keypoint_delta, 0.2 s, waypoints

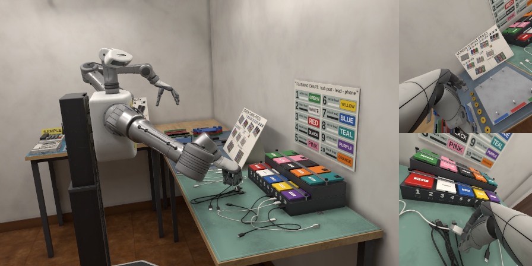R 113 582 1362, 3 99 15, 95 2 -31, 0, tips 19 44 122, 19 60 123, 7 49 68, -11 46 60. L -211 300 1991, 0 100 0, -97 0 -24, 104, tips 9 10 133, 25 -112 135, 6 -113 135, -11 -113 131. Base. Camera 633, -1 24 97, 100 5 0

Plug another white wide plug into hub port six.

R530501480526500497514500468t501508497i501494497m500499501r500500500 L500501501 B500500500
